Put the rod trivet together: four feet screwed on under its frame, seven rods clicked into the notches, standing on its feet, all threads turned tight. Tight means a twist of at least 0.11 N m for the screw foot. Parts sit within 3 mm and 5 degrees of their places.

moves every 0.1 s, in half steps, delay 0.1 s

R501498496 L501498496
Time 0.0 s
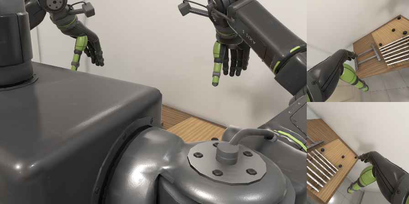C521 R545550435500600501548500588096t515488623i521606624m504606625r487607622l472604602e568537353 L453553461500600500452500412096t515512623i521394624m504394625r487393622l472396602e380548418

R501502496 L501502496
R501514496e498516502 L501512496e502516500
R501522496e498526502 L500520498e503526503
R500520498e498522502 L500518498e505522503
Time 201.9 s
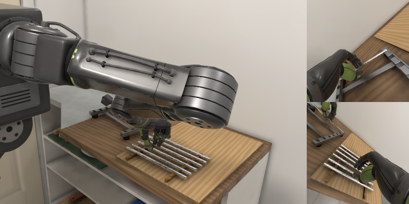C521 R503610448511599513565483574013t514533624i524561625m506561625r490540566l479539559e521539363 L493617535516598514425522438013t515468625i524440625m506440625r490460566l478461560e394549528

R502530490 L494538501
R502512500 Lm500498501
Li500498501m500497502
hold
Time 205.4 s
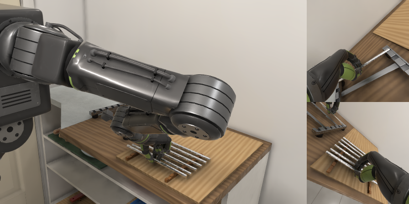C521 R504619444511599513565483574004t515539623i524557625m505558624r490540560l479540555e520543361 L495619538507600507423509437005t515461623i523442625m506442625r490460559l479460553e399547526

R496472499t502519492r500501498l500501498 L496484499t501487495i499507497r500499498l500499498
Lt501488496i499506498m500506498
Lt501489496m500505498r499499499l500499499
Rm500490495r499501498l500501499 Lt501490496
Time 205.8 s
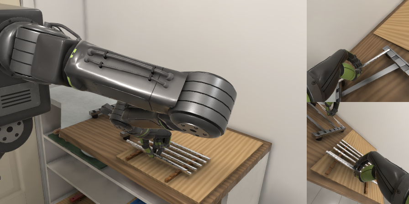C521 R504615444511599513565483574004t515539623i524558625m506558625r491541558l479540552e519541359 L495618538507600507423509437005t515462623i523442625m506442625r490459557l478459551e399546527

L498494500t501491497i499505498m500504498r500498499
Lt501492497
Rr500502499l500501499 Li500504498
R496496501e502498509 Lt501490497i500505499m500505498
Re502498509 Lt501489497
R496496501 Lt501488496i499506498
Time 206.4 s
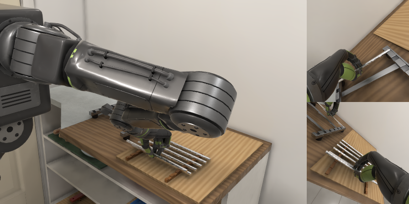C521 R504615444511599513565483574004t515539623i524558625m506558624r490543556l478542551e520541359 L495618538507600507423509437006t515463623i523442625m506442625r490457556l478458551e399546527

Lm500506498
Lt500491497i499505498m500505498
L496490499t500494498i499503499m500503498
L494470501t500498500i500501500m500501500
R496494499 L486448507t500501500i500499500m500499500
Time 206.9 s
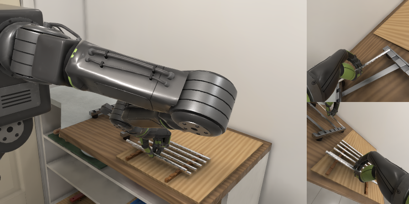C521 R503615444511599513565483574004t515539623i524558625m506558624r490543556l478542551e520540360 L495617538507600507423509437006t515463624i523442625m507442625r490457556l478458551e399546527

R494478507 L454454525500502500500t500504500i500497500m500496500r500501501l500501501
R493462523 L421474543500506500500t500505500m500496500r500503503e425474535
R488470557498502500500 L403486553500506500500i500498500r500502506l500501504e411476534
R482488584498504502500 L402488555498506500500t500502501r500501504e406480527
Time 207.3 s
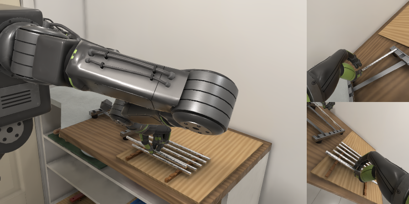C521 R503611446511599513565483574004t515539623i524558625m506558624r490543556l478542551e520540361 L486609543507599507422510438009t515465624i523441625m507440625r490459557l478459551e389541532

R481496598497506503500e520512627 L402490555498508500500r500500503l501501506e406484519
R481498598498506502500e510510625 L405490553500508500500r500500502e410482511
R479494598498506502500e500510616 L403488551500506500500l501501504e410482507
R478496595e491508610 L403488551500506500500r500500502l500500502e412482500
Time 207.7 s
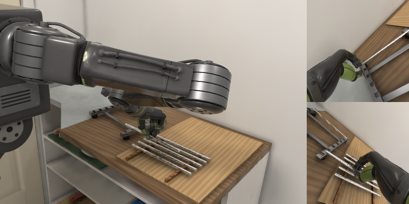C521 R500610466510599511568485572004t515539623i524558625m506558624r490543556l478542551e525542386 L466607555508599507419510442012t515467624i523440625m507439625r491460562l479461558e368536537

R480496596500504502500 L405486551500506498500r500500502e417484495
R481496598500506502500 L408488550500506498500r500500502e426480492
R481496598498506502500 L421492544500506500500r500500502
R481498596498504502500 L440496532i500499501
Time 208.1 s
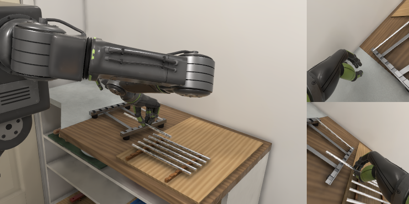C521 R496610484509599509570488570004t515539623i524558625m506558624r490543556l478542551e521543409 L448605565509599506417511446012t515467625i523440625m507439625r491460564l479461559e349532536

R483492597500504502500 L470488516
R484498595500504502500t503518493m499489495e456504581
R484498595500504502500e450502579
R483496597500504502500e442506580
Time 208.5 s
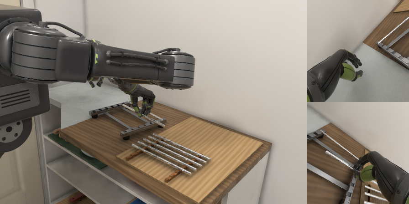C521 R491610509507600506573491567004t515539623i524558625m506558624r490543556l478542551e513545427 L437604572509599506416511447013t515467625i523439626m507439625r491460566l479461560e343531535

R482498594500506502500e437506574
R484500585500506502500e434506570
R488516557
R495532523t501518493i498491497m500491495
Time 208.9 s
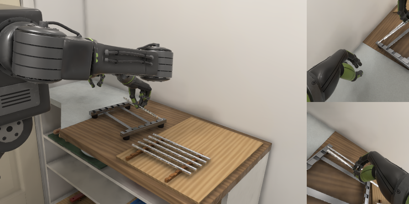C521 R487611530505600504576494564004t516538624i524558625m506557624r490543556l478542551e500546443 L437604572509599506416511447013t515467625i523439626m507439625r491460566l479461560e343531535

R502526502
hold
hold
R500496498t501517493i499492497m499492496
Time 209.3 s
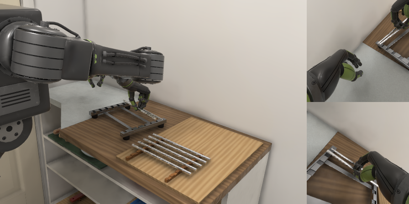C521 R487616533505600504576493564004t516538624i523557625m507556624r490543556l478542551e496549446 L437604572509599506416511447013t515467625i523439626m507439625r491460566l479461560e343531535

Rt501516494
R500498498 L498498498
R501504496500494500500
R501510496500488500500
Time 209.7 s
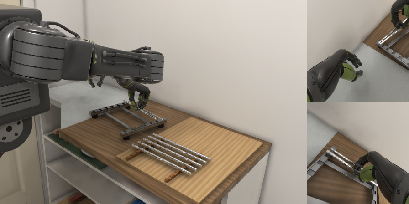C521 R487616533505600504576493564004t516538624i524557625m507557624r490543556l478542551e496549446 L437604572509599506416511447013t515467625i523439626m507439625r491460566l479461560e343531535

R501512496
R500510498
R501506496
R503504495
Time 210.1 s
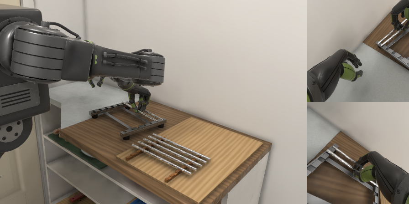C521 R487618533505600505573493568004t516538624i524557625m507556624r490543556l478542551e496551445 L437604572509599506416511447013t515467625i523439626m507439625r491460566l479461560e343531535

hold
R501504496
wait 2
Rt500512495i499495498m499494497
Rt500504498i500498499m500498499
Rt500499500i500501500m500501500
R501500496t500497500i500503500m500503500
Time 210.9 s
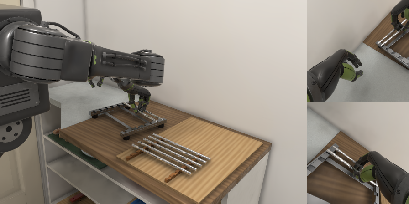C521 R487619533505600505573493568005t516537624i524558625m506557624r490543556l478542551e496551445 L437604572509599506416511447013t515467625i523439626m507439625r491460566l479461560e343531535

R501482496
R502460492m500502500 L503496495
R508454471500498500500t500499500r500499502l500499501e530470482 L518498481502500498500
R512464443500498498500t500498501m500501501r500498504l500498504 L539502463502498498500
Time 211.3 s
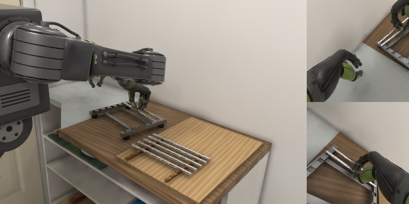C521 R487615533505600505573493568011t516535624i524560625m506560624r490543556l478542551e498549444 L437604572509599506416511447013t515467625i523439626m507439625r491460566l479461560e343531535

R520480418502498498500m500501501r500497505l501498506 L559504445503496497500
R523492403502498498500r500499506l500499504 L573504434503494497500
R525498395502498498500t499500500l500500503e558492420 L581506429503494497500
R525500395502496498500i500501501r500500504e550492421 L580506431503494497500
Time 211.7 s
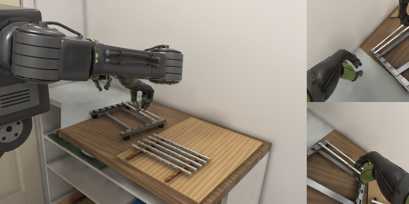C521 R491610518506600506572491569013t516533625i524561625m507561625r490540561l478540556e510546432 L449605562511599508417513445013t515467625i523439626m507439625r491460566l479461560e351535537

R524500397500496498500r500500502l501500502e545494415 L578508431505492495500
R523500394500498498500r500500502e539496412 L578508431505492495500
R523498394503498497500e534492409 L580506431503494495500
R523500394l500499501 L578506433503494497500
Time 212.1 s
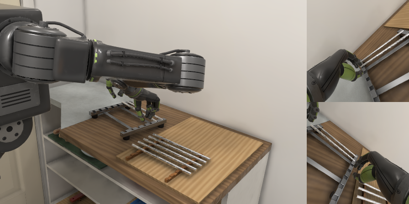C521 R496610495508599509570488571014t515533624i524562626m507561625r490541565l479540558e520544414 L467607547513598511421518441013t515467625i523439626m507439625r491460566l479461560e366541537

R524498397500496498500 L575506434503494497500e588522480
R524500399500496498500 L568512439503494497500e581522476
R522500398502496498500 L546526459e558528478
R522500398502498498500 L521542480502498498500e530532482
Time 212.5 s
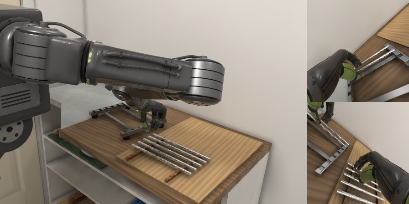C521 R502610473510599511568486572013t515533624i524562626m507561625r490541566l478539559e524542391 L483609533516598514424521438013t515467625i523439626m507439625r491460566l479461560e384547533

R520498398503498497500 L503540495e513526488
R518502406 L498534500
R511522437500498498500 L496530499
R506538471 L494538499m500498503
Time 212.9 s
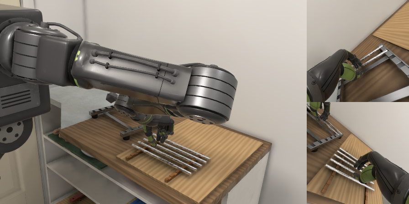C521 R506611451511598513566483573013t515533624i524562626m507561625r490541566l478539559e522539365 L487616530517597515425523438012t515467625i523439626m506441623r491460566l479461560e389552530

R504530493 L494538501m500496504
R502512502 Li501500500
Lm500493506
Li501499500m500491507
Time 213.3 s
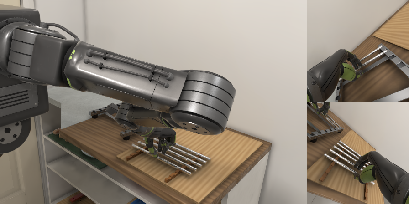C521 R507616447512598513566482573013t515533624i524562626m507561625r490541566l478539559e521541362 L487617530518597517425525438010t515467625i523440625m506444621r491460566l479461560e389553529

R500498502 Lm500490508
Lm501489508
Lm501488508
Lm501486509
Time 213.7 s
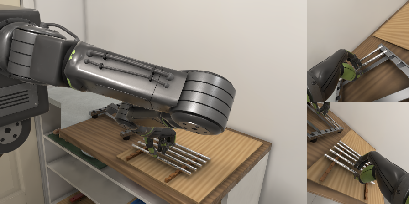C521 R507616447512598513566482573013t515533624i524562626m507561625r490541566l478539559e521541362 L487617530518597517425525438010t515467625i524440625m506444622r491460566l479461560e389553529

R501506504500498500500 L490530500m501485509
R501518506500496500500 L490516500m501484509
R501526504 L492504500m501483509
R501524504 L495492503
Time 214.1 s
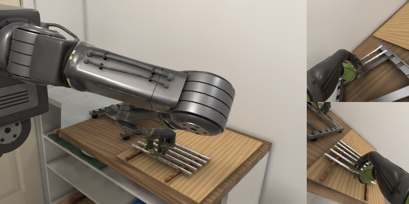C521 R507617447512598513565482574013t515533624i524562626m507561625r490541566l478539559e521542362 L487616530518597517425524438011t515467625i524439625m506443624r491460566l479461560e389553529

R500516502 L497486503m501485506
L497486503m501489503e499486504
L501488506495500505500m501494500e510480502
Rt500499500 L509494514487500514500m500508496
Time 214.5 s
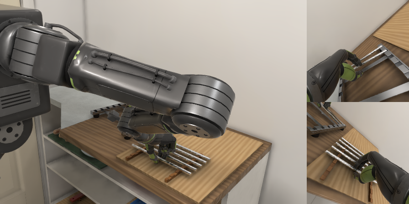C521 R508622448511598513565483574013t515533624i524562626m507561625r490541566l478539559e521543364 L487614530516598515425522438019t515467625i524439625m507427632r491460566l479461560e388551530

L515502517484502517500m499512495
L508518510m499510495
L500526502
L494524499
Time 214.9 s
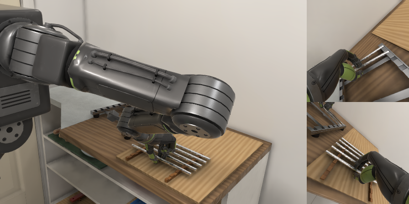C521 R508622448511598513565482574014t515532624i524562626m507561625r490541566l478539559e521543363 L489616533507600507423510437014t515467625i524439625m506437627r491460566l479461560e393548529

L496514499m500501500
hold
Li499501500
Li499502500
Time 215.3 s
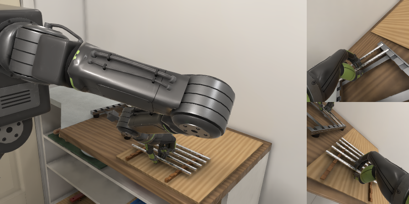C521 R508622448512598513565482574015t515532624i524562626m507561625r490541566l478539559e521543363 L489618533508599507423511437014t515467625i524438625m506438625r491460566l479461560e393550529

Lm500502500
L493502496
L495488497
L495478497i500503499
